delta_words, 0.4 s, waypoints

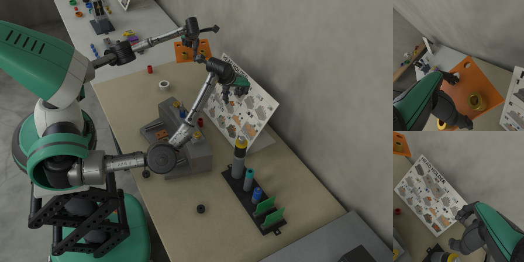R 128 807 906, -1 100 -1, 72 1 70, 45, tips 15 17 124, 24 77 125, 6 77 125, -10 40 66, -22 39 60. L -19 893 1322, -1 100 1, 13 1 -99, 91, tips 15 7 124, 24 -99 125, 7 -100 126, -10 -43 56, -22 -42 51. Base. Camera 1168, 0 74 67, 100 1 0

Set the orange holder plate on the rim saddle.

R left 29 down 71 near 65 ccw 25 open 7t500496500i500503500m500503500r500500499l501500499 L left 6 up 15 near 30 cw 22 close 15t502458500i499522502m500517500r500500500l501501501 B500500500
